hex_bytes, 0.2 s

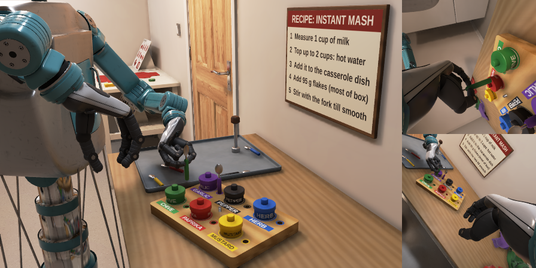R -157 228 586, 0 100 -1, 85 1 53, 28, tips 15 26 125, 24 68 125, 6 69 125. L -50 385 943, 63 53 -58, 68 0 73, 0, tips 18 -35 106, 20 -56 108, 6 -45 62. Base. Camera 530, -1 31 95, 100 5 0

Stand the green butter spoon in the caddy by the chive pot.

800800800800800800B638008008008008008008008008008E873693093F6F48B0FFF800800800800800800800800800800800800
